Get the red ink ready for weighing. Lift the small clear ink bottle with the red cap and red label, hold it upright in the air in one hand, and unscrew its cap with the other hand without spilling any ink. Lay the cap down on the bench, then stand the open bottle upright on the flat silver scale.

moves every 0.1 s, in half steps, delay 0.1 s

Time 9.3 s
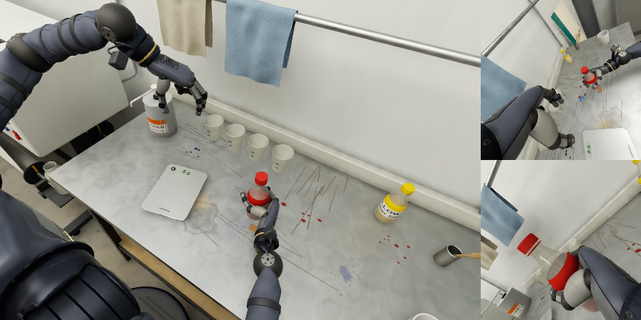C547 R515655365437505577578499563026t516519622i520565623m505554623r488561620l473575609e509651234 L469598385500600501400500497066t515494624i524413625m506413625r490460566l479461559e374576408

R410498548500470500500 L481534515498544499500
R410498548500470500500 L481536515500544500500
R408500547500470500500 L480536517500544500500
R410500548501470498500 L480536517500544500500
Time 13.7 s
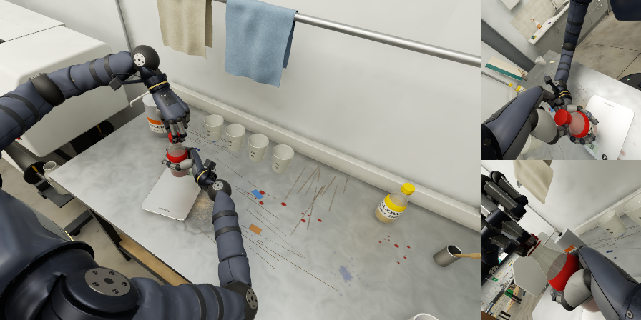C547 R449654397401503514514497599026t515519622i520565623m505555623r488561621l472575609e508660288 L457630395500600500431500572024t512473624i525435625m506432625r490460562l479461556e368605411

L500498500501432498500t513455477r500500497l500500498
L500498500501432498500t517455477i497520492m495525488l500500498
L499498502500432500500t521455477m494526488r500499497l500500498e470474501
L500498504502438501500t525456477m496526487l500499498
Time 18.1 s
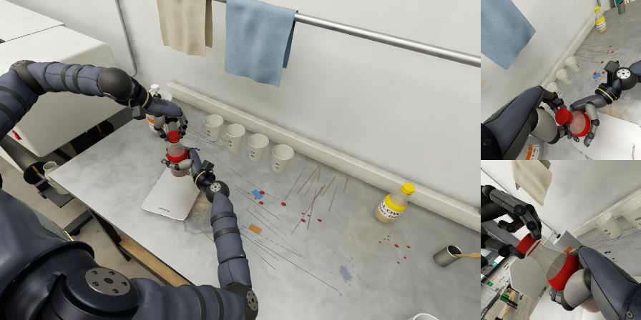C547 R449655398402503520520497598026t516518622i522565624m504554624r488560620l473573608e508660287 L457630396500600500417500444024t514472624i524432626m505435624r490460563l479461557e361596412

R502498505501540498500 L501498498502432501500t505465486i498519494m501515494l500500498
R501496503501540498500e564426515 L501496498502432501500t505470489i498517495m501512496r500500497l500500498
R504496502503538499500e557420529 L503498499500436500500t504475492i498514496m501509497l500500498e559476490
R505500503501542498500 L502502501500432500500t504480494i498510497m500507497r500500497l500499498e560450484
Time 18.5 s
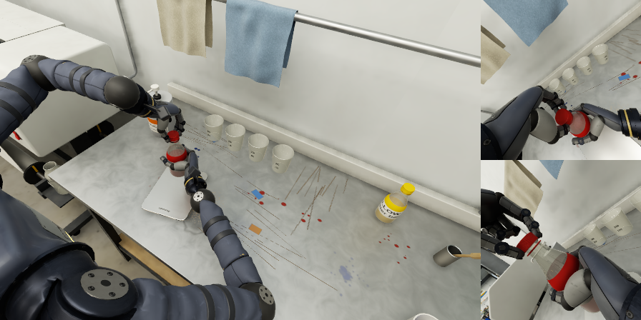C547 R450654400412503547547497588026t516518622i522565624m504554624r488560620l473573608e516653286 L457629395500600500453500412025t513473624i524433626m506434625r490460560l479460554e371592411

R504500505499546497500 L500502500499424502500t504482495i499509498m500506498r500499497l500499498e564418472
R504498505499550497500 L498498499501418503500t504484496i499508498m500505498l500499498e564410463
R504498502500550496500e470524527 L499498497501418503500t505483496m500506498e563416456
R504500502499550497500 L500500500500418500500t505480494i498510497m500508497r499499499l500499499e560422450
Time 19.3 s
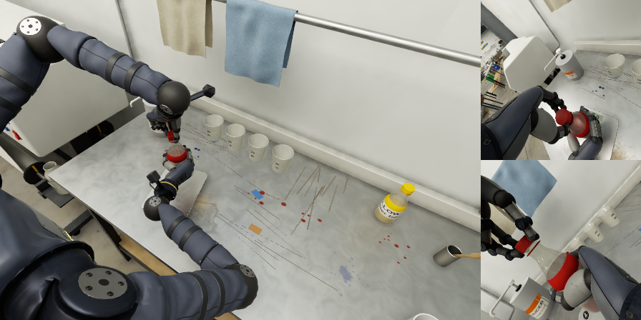C547 R455655404464503593593497536026t516518622i522565624m504554624r488559620l473573608e508657297 L457629396500600500565500424025t513474624i524433626m506434625r490458556l478458551e397561394

R506498501501550498500 L500498500500418500500t506472491m500512496e539500473
R504500500501546498500 L499496502500422500500t506473491
R504500500500544500500 L499496502497428501500t505474491m500510496e528496476
R504498497500536500500 L500496500497444501500t504476492i498514496e529472456
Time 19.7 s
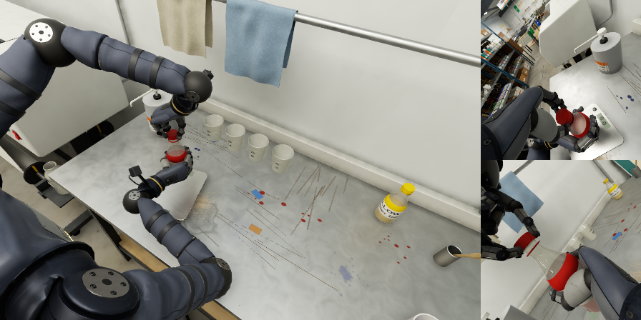C547 R457655404499503600600496502026t516518622i522565624m504554624r488559620l473573608e493664304 L457629396500600500597500475025t515473624i524433626m506434625r490457556l478458551e405560388

R502496496501524498500 L502494496500462500500t504477493i498513496m500508497e525466452
R502498496500512500500 L502496496501480498500t503478493
R501498498500504500500 Lt503479493i498512496e504492488
Lt502479494
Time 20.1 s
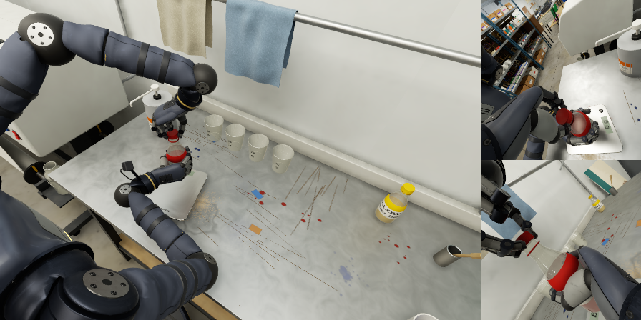C547 R459654404514503599599496486026t516518622i522565624m504554624r488559620l473573608e484666308 L457628395500600500600500500025t516473624i524432626m506434625r490457556l478458551e410555380

Rt502541487l501497500
Lt503476492i497514496m500509496
Lt503475491i497515496m500510496
R499498497 L501498498t504474491
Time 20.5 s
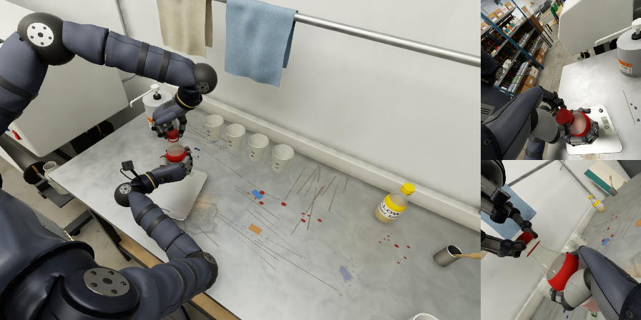C547 R459654404514503599599496486026t516518622i522565624m504554624r488559620l473573608e484666308 L457628396500600500600500499025t515473624i524432625m506434625r490457556l478458551e410555379

R499498497 L501498498t503479494i498513497m500508498
Lt502481495i498513497
hold
Lt502483495i499512497m499508497
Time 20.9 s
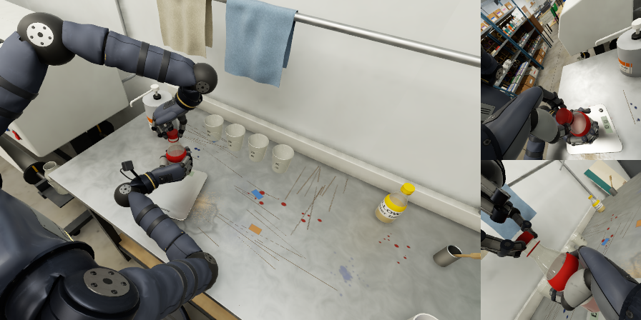C547 R459654404514503599599496486026t516518622i522565624m504554624r488559620l473573608e484666308 L457628396500600500600500499026t516473624i524432626m506433625r490457556l478458551e410554379

Lt502484495i499511497m500507497
L500494500t502485496i499510497m500506498
L500478500
L496466500500502500500t502482495i498511497m500507497e488490505
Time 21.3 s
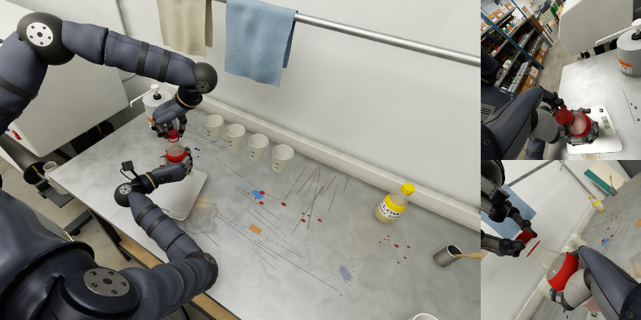C547 R459654404514503599599496486026t516518622i522565624m504554624r488559620l473573608e484666308 L457627395500600500600500499026t516474624i524432626m506434625r490457556l478458551e410554379

Ri498483495m500493496 L487468503500510500500t502481495i498512497e477490515
L470478510500526500500t502480494m500508497e459490526
L448494518500550500500t502479494e434478532
L429506524500568500500t503476493i498514496m500509497e416470533
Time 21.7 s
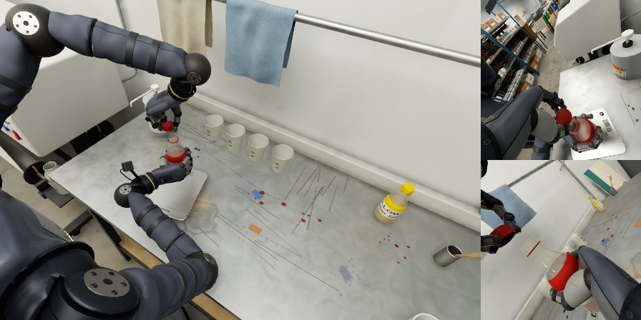C547 R459654404514503599599496486025t516518622i521564623m504553623r488559620l473573608e484666308 L453621397500600500599500484026t516474624i524432626m506434625r490457556l478458551e405552382

R498498499 L418508528500576500500t503474491i497515495m499510496e399474536
R497500496 L417510530500580500500t503472490i497517495m499512496
R499502493499496502500 L418512528499580502500t503473491i497516495m499511496
R499506488499490502500 L423516528499576502500
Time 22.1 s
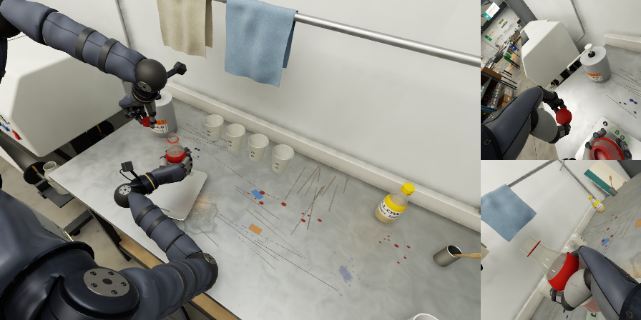C547 R458655403514503599599496487025t515518622i521564623m504553623r488559620l473573608e484666308 L435624404501600500573499431025t516473624i524432626m505434625r490457556l478458551e383546390

R500508482500486500500 L431528525502572501500t503474491m500510496e385508522
R499510479500484500500 L443544520502566501500t502475492i498515496m501509497e395526525
R498512477500482500500 L455558513500558500500t502476492m501508497e409558537
R498512477500480500500 L466574510500552500500t502477493i499514496e421588545
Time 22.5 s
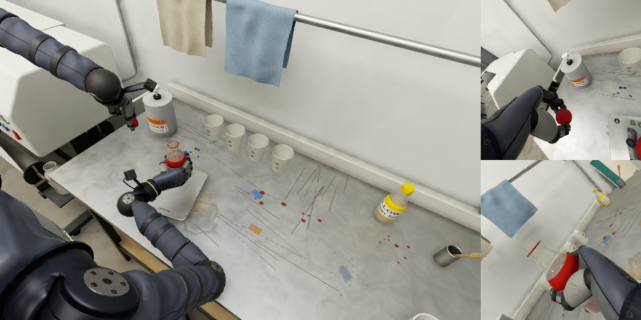C547 R458657399502503600600497498025t515518622i521564623m504553623r488559620l473573608e489666303 L421631409500600500527500404025t515473624i523432626m506434625r490457556l478458551e357549395

R499512479498480499500 L476588508500546500500t502478493e434604545
R499512479498482499500 L483598507500542500500t502479493i498513496m500508497e448604536
R498512477499482502500 L486600506501540498500t502480494e449606525
R497514476499480502500 L484598505501540498500m500507497e446602513
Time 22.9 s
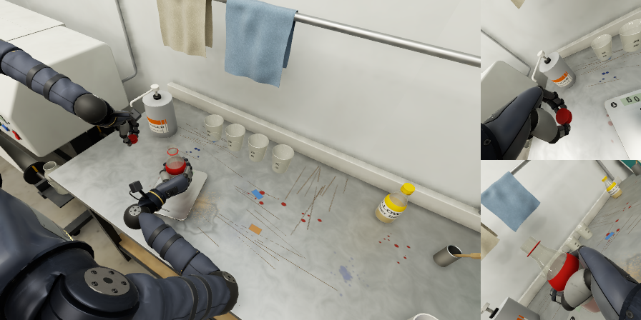C547 R457660395488504599599496512025t515518622i521564623m504553623r488559620l473573608e497665296 L416651411499600499492499400025t515473624i524432626m506434625r490457556l478458551e342570405

R498512477500480500500 L482598504501540498500t502478493m500508497e445596501
R498510479500482500500e536484478 L483598507501540498500e449586494
R498510481500484500500 L485594508501536498500t503476493i498514496m500509497e456576489
R499508484500486500500i500485496m501494498l500497500 L486582506500532500500t503476492e465558489
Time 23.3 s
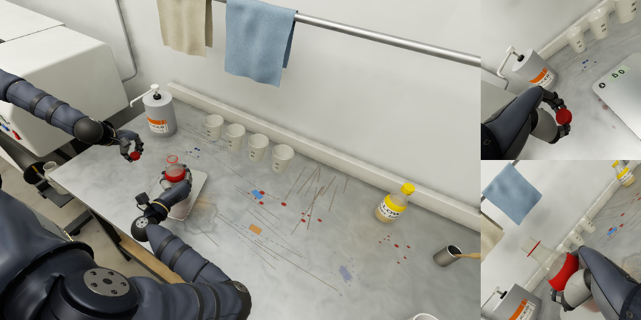C547 R456663390474503596596497526025t515518622i521564623m504553623r488559620l473573608e505662290 L412673412500600500462499408025t515473624i524432626m506434625r490457556l478458551e331591406

R499506488500490500500 L489564503500524500500e477542488
R500504491500492500500 L495546502501516498500e486530493
L499534502e496520498
L499526502e502514501
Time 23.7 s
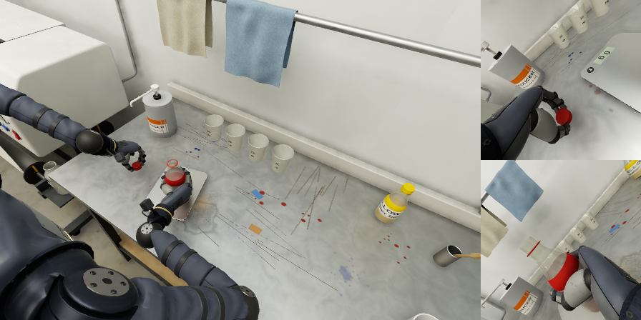C547 R455664387467503594594497533025t515518622i521564623m504554623r488559620l473573608e509660286 L410686412500600500447500415025t515473624i524432626m506434625r490457556l478458551e325601404

R500498500498500499500 L500524500500500500500
L500518500
hold
hold
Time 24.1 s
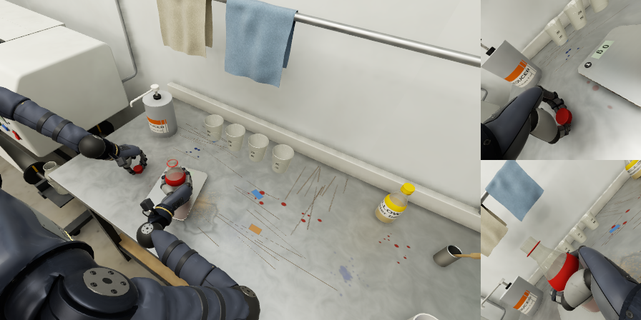C547 R455664387467504594594497534025t515518622i521564623m504554624r488559620l473573608e509660286 L410691413500600500447500415025t515473624i524432626m506434625r490457556l478458551e326604404

R500500500 L500502500
hold
hold
hold
